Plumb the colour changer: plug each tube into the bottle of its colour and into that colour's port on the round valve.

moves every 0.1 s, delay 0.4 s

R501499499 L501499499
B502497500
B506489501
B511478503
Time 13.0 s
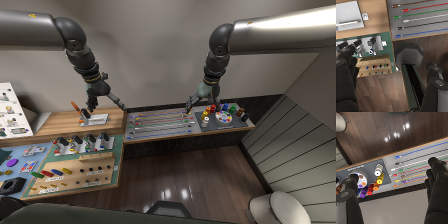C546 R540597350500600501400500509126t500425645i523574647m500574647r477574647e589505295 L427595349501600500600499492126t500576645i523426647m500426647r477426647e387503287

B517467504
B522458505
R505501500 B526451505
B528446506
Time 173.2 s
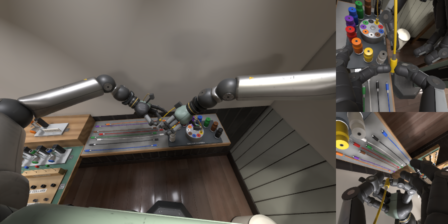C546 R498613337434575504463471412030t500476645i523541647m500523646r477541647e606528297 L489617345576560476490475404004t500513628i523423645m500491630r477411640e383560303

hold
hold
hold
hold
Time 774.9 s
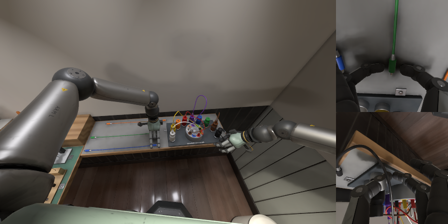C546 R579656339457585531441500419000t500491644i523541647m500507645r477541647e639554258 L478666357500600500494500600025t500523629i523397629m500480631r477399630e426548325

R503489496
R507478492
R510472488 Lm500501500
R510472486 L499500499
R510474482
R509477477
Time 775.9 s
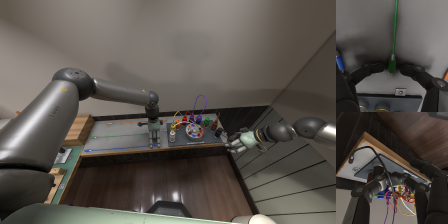C546 R585643332457585531441500419000t500491644i523541647m500506645r477541647e643552245 L478666357500600500494500600025t500523629i523397629m500480631r477399630e426548325

R489521490
R487523496
R488521501
R489519503
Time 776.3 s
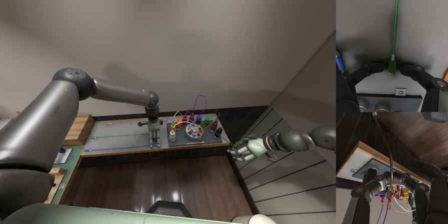C546 R587641320457585531441500419000t500491644i523541647m500506645r477541647e644554232 L478666358500600500494500600025t500523629i523397629m500480630r477399630e426548325

R490517505 Lm500501500
R490515506
R491514508
R492513509
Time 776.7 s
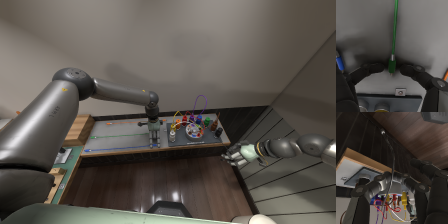C546 R582650319457585531441500419000t500491644i523541647m500506645r477541647e644555235 L478666357500600500494500600026t500523629i523397629m500479630r477398630e427548325

R492511508
R492510507
R495506504 Lm500500501
hold
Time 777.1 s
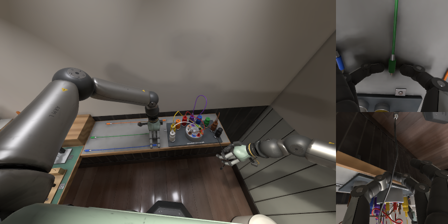C546 R578658322457585531441500419000t500491644i523541647m500506645r477541647e643556244 L478666357500600500494500600025t500523629i523397629m500480630r477398630e427548325

hold
hold
hold
Lm500499500
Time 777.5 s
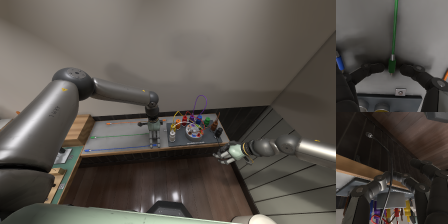C546 R576662325457585531441500419000t500491644i523541647m500506645r477541647e641557250 L478666357500600500494500600025t500523629i523397629m500480630r477398630e427548324

hold
hold
hold
Lm500499501
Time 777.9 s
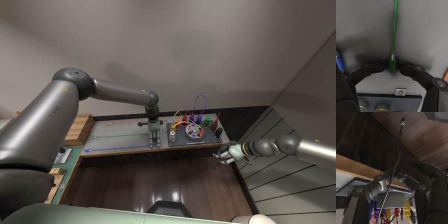C546 R576661325457585531441500419000t500491644i523541647m500506645r477541647e641557250 L478666357500600500494500600025t500523629i523397629m500480631r477398630e426548325

hold
hold
hold
hold
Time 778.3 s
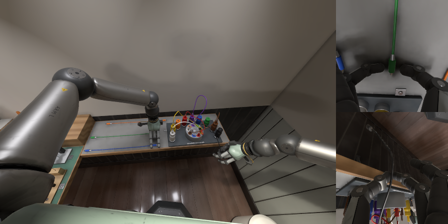C546 R576661325457585531441500419000t500491645i523541647m500506645r477541647e641557250 L478666357500600500494500600025t500523629i523397629m500480630r477398630e427548325

hold
hold
hold
hold
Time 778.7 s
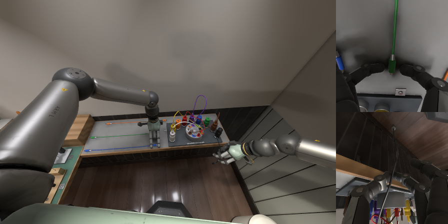C546 R576661325457585531441500419000t500491644i523541647m500506645r477541647e641557250 L478666357500600500494500600025t500523629i523397629m500480630r477398630e427548325

hold
hold
R498504499500503500500
R497511499500507500500
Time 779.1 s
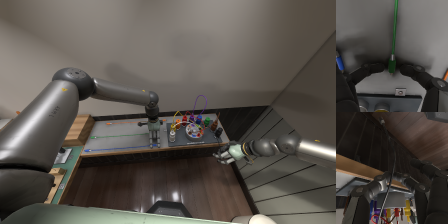C546 R576661325457585531441500419000t500491644i523541647m500506645r477541647e641557250 L478666357500600500494500600025t500523629i523397629m500480630r477398630e427548325

R495518499500511500500 Lm500498501
R495522500500514499500
R494525500500515499500
R494520501501512500500
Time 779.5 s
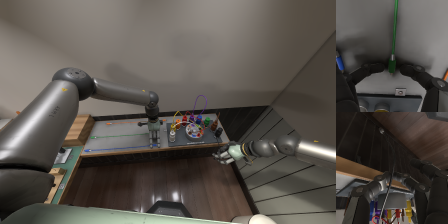C546 R576663325458585532439500421000t500491645i523541647m500506645r477541647e641557250 L478666357500600500494500600025t500523629i523397629m500480630r477398630e427548325

R497509500
R499501499
hold
R499499499 L499499499
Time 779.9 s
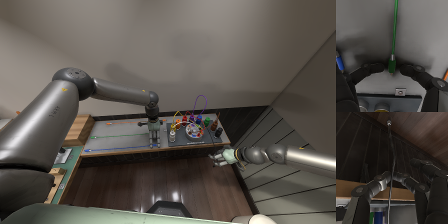C546 R573673326466585540424500435000t500491645i523541647m500506645r477541647e640562254 L478666357500600500494500600025t500523629i523397629m500480630r477398630e427548325

hold
hold
Lm500499501
hold
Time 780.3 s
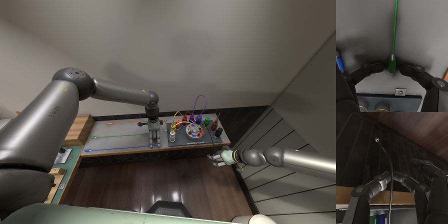C546 R573675326467585541423500437000t500491645i523541647m500506645r477541647e639563255 L478666357500600500494500600025t500523629i523397629m500479631r477398630e427548325

hold
hold
hold
hold
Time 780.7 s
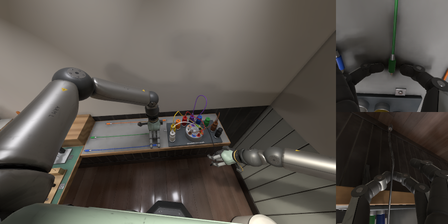C546 R573675326466585541423500437000t500491644i523541647m500506645r477541647e639563255 L478666357500600500494500600026t500523629i523397629m500479631r477398630e427548325

Lm500500501
Lm500500501
Lm500501500
Lm500500499
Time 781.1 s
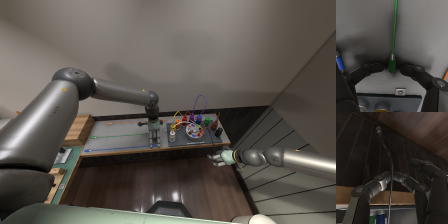C546 R573675326466585541423500437000t500491644i523541647m500506645r477541647e639563255 L478666357500600500494500600026t500523629i523397629m500479631r477398630e427548325

hold
hold
hold
hold
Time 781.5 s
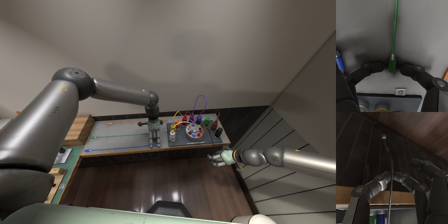C546 R573675326466585541423500437000t500491644i523541647m500506645r477541647e639563256 L478666357500600500494500600026t500523629i523397629m500479631r477398630e427548325

hold
hold
hold
hold
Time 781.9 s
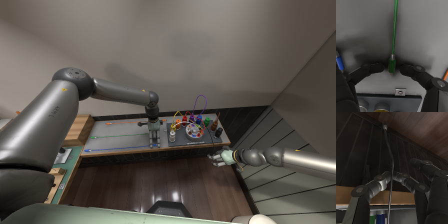C546 R573675326466585541423500437000t500491644i523541647m500506645r477541647e639563255 L478666357500600500494500600026t500523629i523397629m500479630r477398630e427548325

hold
hold
hold
hold
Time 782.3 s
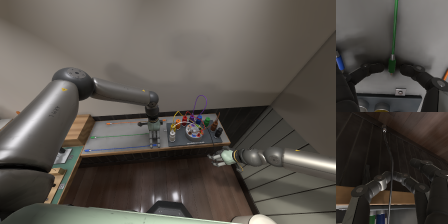C546 R573675326466585541423500437000t500491644i523541647m500506645r477541647e639563255 L478666357500600500494500600026t500523629i523397629m500479630r477398630e427548325

hold
hold
hold
hold
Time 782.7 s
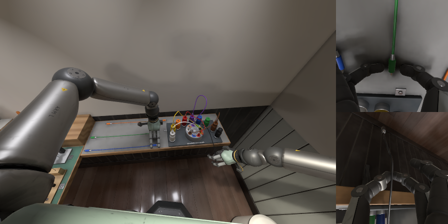C546 R573675326466585541423500437000t500491644i523541647m500506645r477541647e639563255 L478666357500600500494500600026t500523629i523397629m500479630r477398630e427548325

hold
R497508502500504500500
R494517505500507500500e493516512
R492522506500509500500e491520514
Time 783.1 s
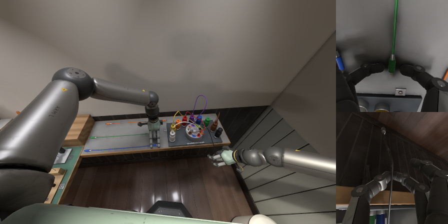C546 R573675326466585541423500437000t500491644i523541647m500506645r477541647e639563255 L478666357500600500494500600026t500523629i523397629m500479630r477398630e427548325

R491523506500510500500
R491523506500510500500
R492523506500509500500
R493520506500508499500
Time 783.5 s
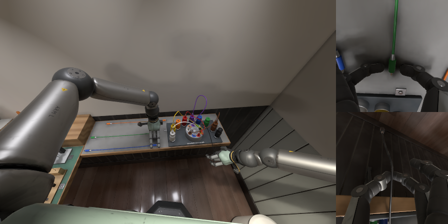C546 R572680328469585543418500442000t500491645i523541647m500506645r477541647e638566258 L478666357500600500494500600026t500523629i523397629m500479630r477398630e427548325

R494516505500507499500
R496509502
R499502500500501500500
R499499499
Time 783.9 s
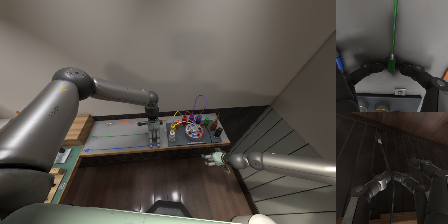C546 R569690331476585547411500454000t500491645i523541647m500506645r477541647e633575264 L478666357500600500494500600026t500523629i523397629m500479630r477398630e427548325

hold
R499499499
hold
hold
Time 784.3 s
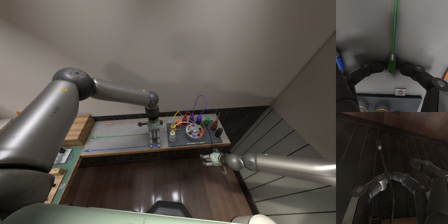C546 R568694332478585548409500459000t500491645i523541647m500506645r477541647e631579267 L478666357500600500494500600026t500523629i523397629m500479630r477398630e427548324

hold
hold
hold
hold
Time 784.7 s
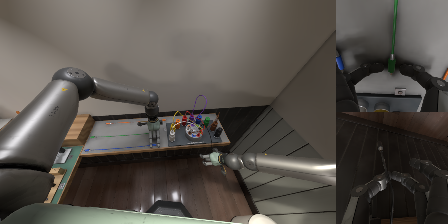C546 R567694332478585548409500459000t500491645i523541647m500506645r477541647e631579267 L478666357500600500494500600026t500523629i523397629m500479630r477398630e427548324

hold
Rt500488500m500508501
hold
Rm500508501
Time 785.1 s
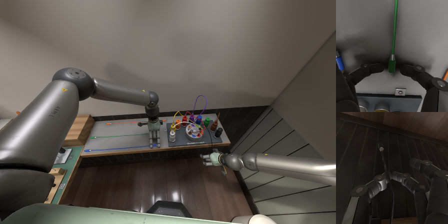C546 R567694332478585548409500459000t500491645i523541647m500506645r477541647e631579267 L478666357500600500494500600026t500523629i523397629m500479630r477398630e427548325

Rm500509501
hold
hold
hold
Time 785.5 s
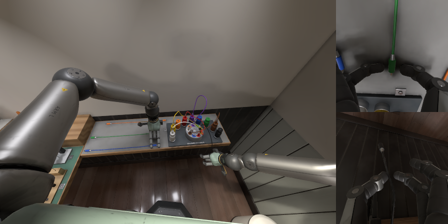C546 R567694332478585548409500459012t500483645i523541647m500512646r477541647e631579267 L478666357500600500494500600026t500523629i523397629m500479630r477398630e427548324

hold
hold
hold
hold
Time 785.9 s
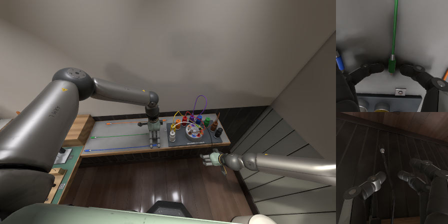C546 R567694332478585548409500459022t500479645i523541647m500519646r477541647e631579267 L478666357500600500494500600026t500523629i523397629m500479630r477398630e427548324

R502508499505496498500
R506516499510493496500
R508521497512491495500
R508522497512491495500
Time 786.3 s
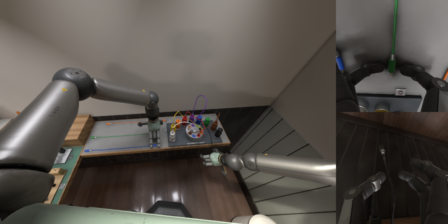C546 R567694332478585548409500459023t500479645i523541647m500520646r477541647e631579267 L478666357500600500494500600026t500523629i523397629m500479630r477398630e427548324

R507520497510493496500
R505516498508495497500
R503511499e495513496
R502506499e498509495
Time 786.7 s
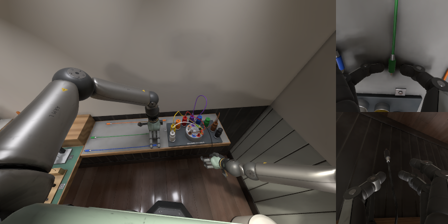C546 R570701332477579557414511450023t500479645i523541647m500520646r477541647e629583266 L478666357500600500494500600026t500523629i523397629m500479630r477398630e427548325

hold
hold
hold
R499501499503499501500
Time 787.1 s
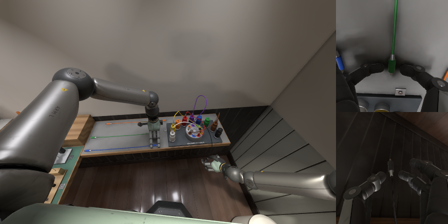C546 R572708332476575562418519446023t500479645i523541647m500520646r477541647e627590265 L478666357500600500494500600026t500523629i523397629m500479630r477398630e427548324

R499502499504499502500
R500501498503499501500
hold
R499499499
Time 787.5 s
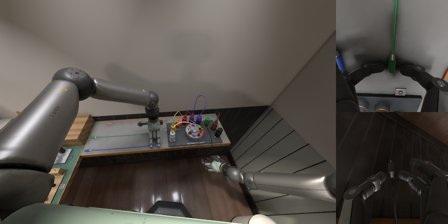C546 R573708332476575562418519446023t500479645i523541647m500520646r477541647e627591264 L478666357500600500494500600026t500523629i523397629m500479630r477398630e427548325

hold
Rt500509500m500494500
Rt500510501
Rt500510500m500493500
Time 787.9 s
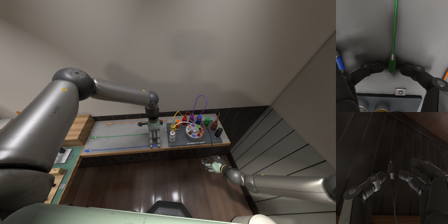C546 R573709332474572565418520446023t500479645i523541647m500520646r477541647e626592263 L478666357500600500494500600026t500523629i523397629m500479630r477398630e427548325

Rm500493500
Rm500492499
hold
hold
Rm500497499
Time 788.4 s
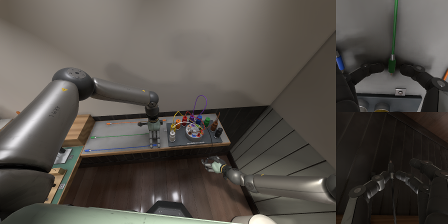C546 R573709332474572565418520446010t500487645i523541647m500514647r477541647e626592263 L478666357500600500494500600026t500523629i523397629m500479630r477398630e427548325

hold
Rm500499500
hold
hold
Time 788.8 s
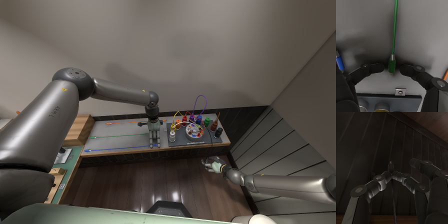C546 R573709332474572565418520446000t500490645i523541647m500507646r477541647e626592263 L478666357500600500494500600026t500523629i523397629m500479630r477398630e427548325

Rt500489500m500506500
hold
Rm500507500
Rm500508501
Rm500508501
hold
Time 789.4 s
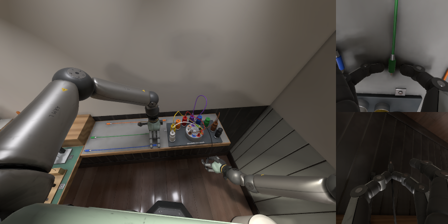C546 R573709332474572565418520446001t500488645i523541647m500507646r477541647e626592263 L478666357500600500494500600026t500523629i523397629m500479630r477398630e427548325

hold
hold
hold
hold
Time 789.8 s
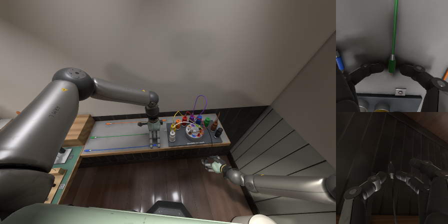C546 R573709332474572565418520446018t500480645i523541647m500515646r477541647e626592263 L478666357500600500494500600026t500523629i523397629m500479630r477398630e427548325

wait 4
R499499500501500501500
R499499501501500502500
R499499501
hold
hold
R499499499
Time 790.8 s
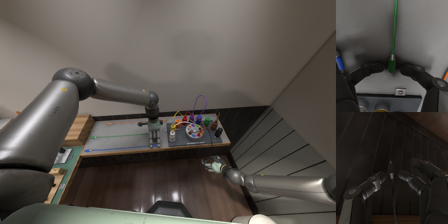C546 R573709332474571565418519446023t500479645i523541647m500520647r477541647e626593263 L478666357500600500494500600026t500523629i523397629m500479630r477398630e427548325

Rt500509500m500493500
Rt500511500
Rm500493500
Rm500492499
Rm500493499
